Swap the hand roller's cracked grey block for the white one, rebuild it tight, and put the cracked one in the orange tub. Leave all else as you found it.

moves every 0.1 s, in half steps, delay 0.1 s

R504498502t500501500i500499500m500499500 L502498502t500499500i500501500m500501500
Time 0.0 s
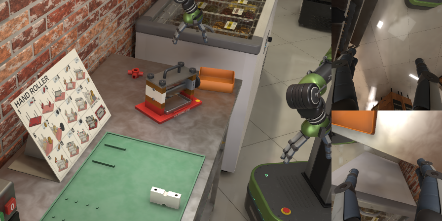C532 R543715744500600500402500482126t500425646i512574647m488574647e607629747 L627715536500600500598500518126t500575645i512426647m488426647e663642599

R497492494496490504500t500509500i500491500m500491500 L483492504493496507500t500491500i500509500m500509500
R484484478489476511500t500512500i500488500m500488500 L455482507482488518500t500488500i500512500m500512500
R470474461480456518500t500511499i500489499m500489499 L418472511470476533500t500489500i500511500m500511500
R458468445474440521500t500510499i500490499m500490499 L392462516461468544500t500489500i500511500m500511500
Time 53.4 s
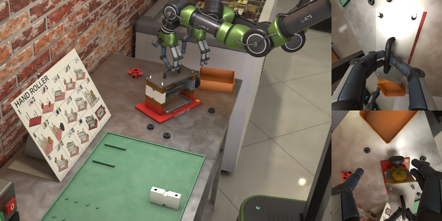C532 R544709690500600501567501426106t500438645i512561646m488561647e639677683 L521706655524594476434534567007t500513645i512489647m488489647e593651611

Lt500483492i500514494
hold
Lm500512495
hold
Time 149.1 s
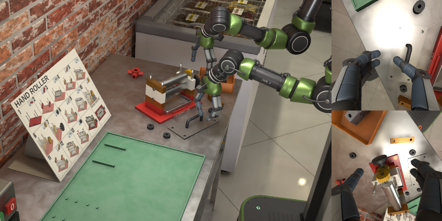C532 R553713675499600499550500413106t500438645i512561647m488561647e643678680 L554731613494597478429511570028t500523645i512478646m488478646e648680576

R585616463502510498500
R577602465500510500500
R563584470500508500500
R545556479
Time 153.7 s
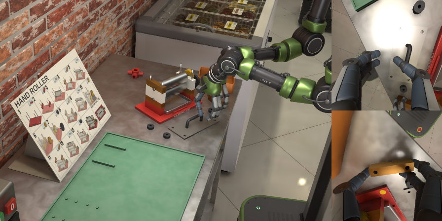C532 R569746668500600500544500410073t500458645i512560646m488535646e657680682 L554731613494597478429511570028t500523645i512478646m488478646e648680576

R488396500500490502500
R478370500500488500500
R464358503500486500500
R452358503500486500500
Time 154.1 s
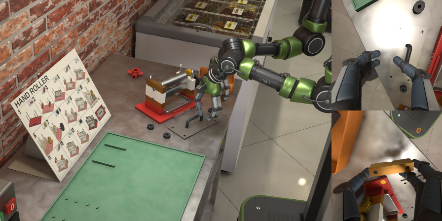C532 R568735668499600500548500412073t500458645i512560646m488535647e658680683 L554731613494597478429511570028t500523645i512478646m488478646e648680576

R438366506500486500500
R424372506502486500500
R410382509502484500500
R398390509502484500500
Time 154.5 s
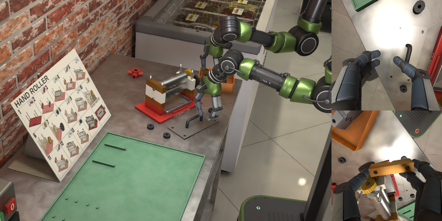C532 R559714669499600500554500416073t500458645i512560646m488535647e649679680 L554731613494597478429511570028t500523645i512478646m488478646e648680576

R390408511500482500500
R390428509500482500500
R414470508500484500500
R444510505500486500500
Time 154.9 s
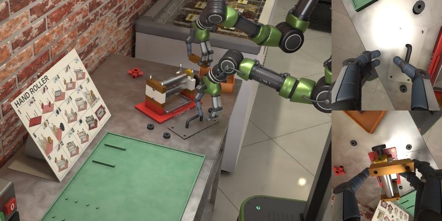C532 R543700670500600500562500421073t500458645i512560646m488535647e632674677 L554731613494597478429511570028t500523645i512478646m488478646e648680576

R474528503
R490524502
R498512500
R502504500
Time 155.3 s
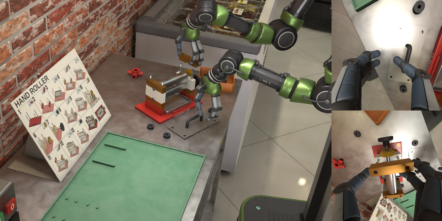C532 R535702671500600500566500425073t500458645i512560646m488535647e627672676 L554731613494597478429511570028t500523645i512478646m488478646e648680576

R502502500
hold
hold
hold
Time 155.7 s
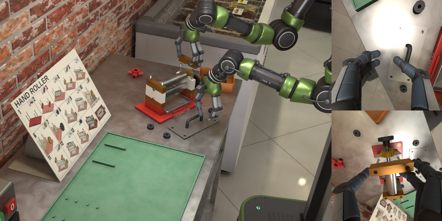C532 R535703671500600500566500425073t500458645i512560646m488535647e628673676 L554731613494597478429511570028t500523645i512478646m488478646e648680576

hold
R500498500
R496500501498502502500
R494504501498504502500
R494506503
R498508502
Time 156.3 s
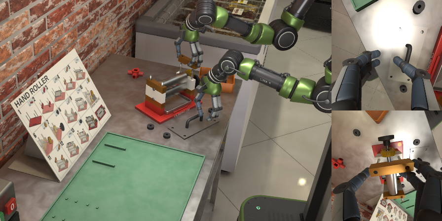C532 R535703671499600500566500425073t500458645i512560646m488535647e628673676 L554731613494597478429511570028t500523645i512478646m488478646e648680576

R500510500
R502510500
R502512500
R502512500
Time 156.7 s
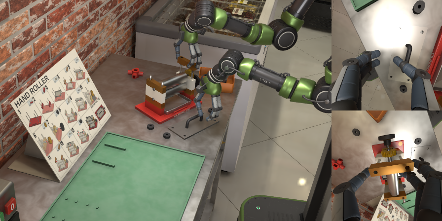C532 R534705671499600499565500424073t500458645i512560646m488535647e628673677 L554731613494597478429511570028t500523645i512478646m488478646e648680576

R502512500
R502512500
R502510500
R504510499
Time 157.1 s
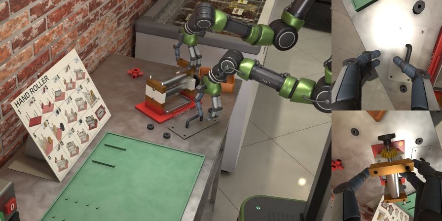C532 R534708671499600499565500424073t500458645i512560646m488535647e628673677 L554731613494597478429511570028t500523645i512478646m488478646e648680576

R504510499
R504512499
R502516502
R502514500
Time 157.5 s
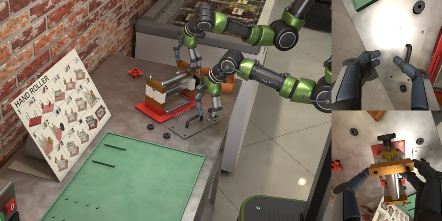C532 R534710671499600499565500424073t500458645i512560646m488535647e629673677 L554731613494597478429511570028t500523645i512478646m488478646e648680576

R502512500
R502510500
hold
hold
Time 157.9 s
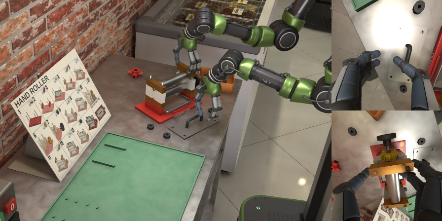C532 R534712671499600499565500424073t500458645i512560646m488535647e629673677 L554731613494597478429511570028t500523645i512478646m488478646e648680576

hold
hold
R502506500m500498499
R502514500
R504518499
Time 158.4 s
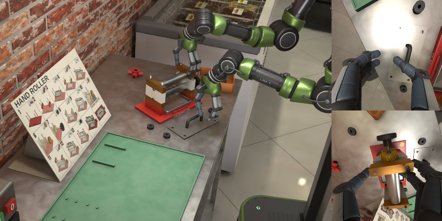C532 R534713671499600499565500424072t500458645i512560646m488534646e629673677 L554731613494597478429511570028t500523645i512478646m488478646e648680576

R502518500t500517498i500474501m500499500
R502512500t500506500i500491501m500500501
Rt500499500i500501500m500501500
Rt500498500i500502500m500502500
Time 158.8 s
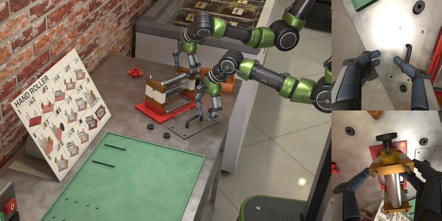C532 R534716671499600499565500424073t500457645i512560646m488534646e630673677 L554731613494597478429511570028t500523645i512478646m488478646e648680576

Rt500497500i500503500m500504500
Rt500496500i500504500m500505500
Rt500486500i500510500m500524500
Rt500484500i500511501m500530499
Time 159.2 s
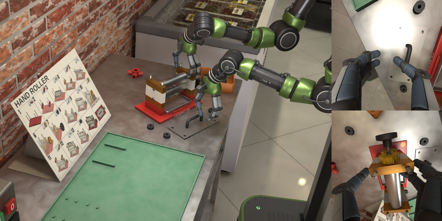C532 R534717671499600499565500424082t500453645i512565646m488539646e630673677 L554731613494597478429511570028t500523645i512478646m488478646e648680576

Ri500505500m500520499
Ri500497500m500507499
Rt500498500i500494500m500499500
R504498497i500494500
R506494497i500494500 L499498504500500498500
R506480497i500494500 L482500524499500482500
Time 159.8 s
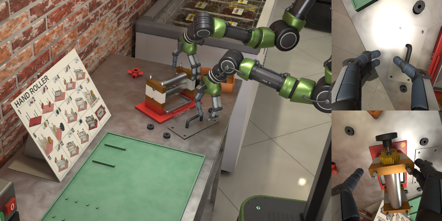C532 R534717671499600499565500424110t500438645i512568646m488562646e630673677 L554731613494597478429511570028t500523645i512478646m488478646e648680576

R506462497t500505500m500495500 L462500546496500466500
R504444499t500513500i500489500m500487500 L447496563495500452500
R501436506t500513500i500487500m500487500 L443492566495500450500
R500432531t500513500i500487500m500487500 L459492551495500462500
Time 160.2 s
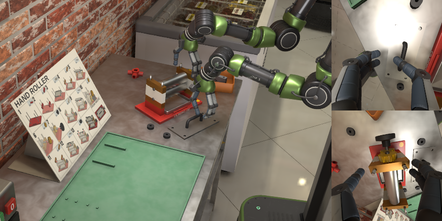C532 R535712671499600499565500424098t500443645i512560646m488556646e629673677 L550732618507597477431521569028t500523645i512478646m488478646e636679582

R500436563t500513500i500487500m500487500 L479494528498500478500
R498458596500498500500t500513500i500487500m500487500 L496498511
R498490618t500512500i500487500m500488500
R496536619502496500500t500512500i500488500m500488500
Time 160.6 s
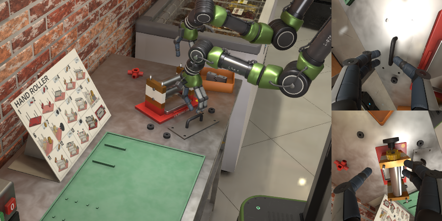C532 R534704676499600499565500424069t500457645i512545646m488542646e628673679 L545731624522594475436534569028t500523645i512478646m488478646e622674588

R497574611t500505500i500488500m500495500
R496604594502496500500t500505500i500495500m500495500
R495620582i500495500m500497500
R498626574500496500500t500503500i500499500
